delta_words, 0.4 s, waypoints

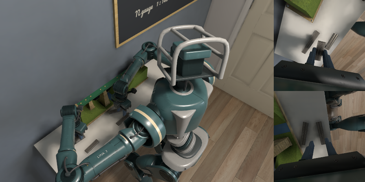R -56 957 680, 0 100 0, 74 0 -67, 37. L -268 933 505, 0 100 0, 90 0 -43, 23. Base. Camera 1034, 3 75 66, 100 -3 0

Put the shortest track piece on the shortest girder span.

R right 10 down 20 near 3 tipaway 0 L right 3 up 78 away 130 cw 11 close 23 B500500500
